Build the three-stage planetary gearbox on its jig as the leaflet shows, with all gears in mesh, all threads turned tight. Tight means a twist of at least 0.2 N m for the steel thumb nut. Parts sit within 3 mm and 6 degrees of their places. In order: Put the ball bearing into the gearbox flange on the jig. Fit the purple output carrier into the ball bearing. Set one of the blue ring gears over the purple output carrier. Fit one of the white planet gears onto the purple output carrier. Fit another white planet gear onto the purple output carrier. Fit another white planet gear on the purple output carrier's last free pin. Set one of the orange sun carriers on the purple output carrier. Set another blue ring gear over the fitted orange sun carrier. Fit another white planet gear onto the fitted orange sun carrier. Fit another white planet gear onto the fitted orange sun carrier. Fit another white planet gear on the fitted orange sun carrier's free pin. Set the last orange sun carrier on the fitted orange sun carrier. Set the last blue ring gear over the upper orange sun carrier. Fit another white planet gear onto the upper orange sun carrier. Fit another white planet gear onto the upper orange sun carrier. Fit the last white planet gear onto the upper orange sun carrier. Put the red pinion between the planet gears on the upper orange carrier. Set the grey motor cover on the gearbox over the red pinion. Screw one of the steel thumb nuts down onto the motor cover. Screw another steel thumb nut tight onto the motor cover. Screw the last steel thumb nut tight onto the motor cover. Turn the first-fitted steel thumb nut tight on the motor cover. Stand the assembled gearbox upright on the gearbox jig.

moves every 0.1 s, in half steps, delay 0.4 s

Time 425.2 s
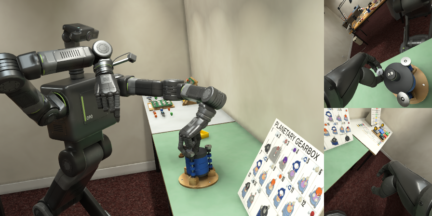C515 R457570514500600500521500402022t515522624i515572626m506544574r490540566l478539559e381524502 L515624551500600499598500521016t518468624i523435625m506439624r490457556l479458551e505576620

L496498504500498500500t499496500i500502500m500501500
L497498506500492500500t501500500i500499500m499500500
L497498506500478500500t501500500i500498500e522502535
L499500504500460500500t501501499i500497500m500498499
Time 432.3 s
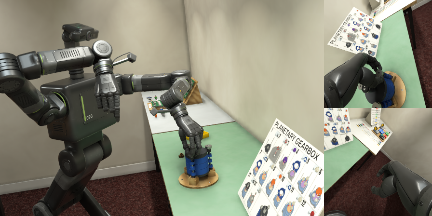C515 R457570514500600500521500402022t515522624i515572626m506544574r490540566l478540559e381524502 L515624551500600500445500584017t516470624i524438625m506438625r490457556l478458551e517572650

L500498503499530501500
L500498503500550500500
L500496503500560500500
L500496503499544499500
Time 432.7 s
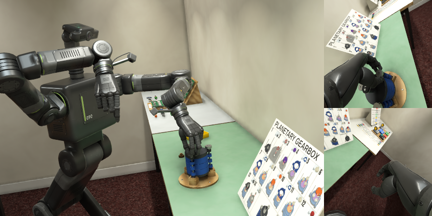C515 R457570514500600500521500402022t515522624i515572626m506544574r490540566l478540559e381524502 L515624551500600500447500585017t515470624i524438625m506437625r490457556l478458551e517572650

hold
hold
L499496501500502500500
Lt497475491i497513495
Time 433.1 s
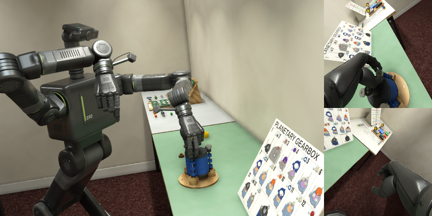C515 R457570514500600500521500402022t515522624i515572626m506544574r490540566l478540559e381524502 L515624551500600500474500596017t515470624i524438625m506437625r490457556l478458551e517573653

hold
L500496503500508500500
L500496503500520500500
L500498503500536500500
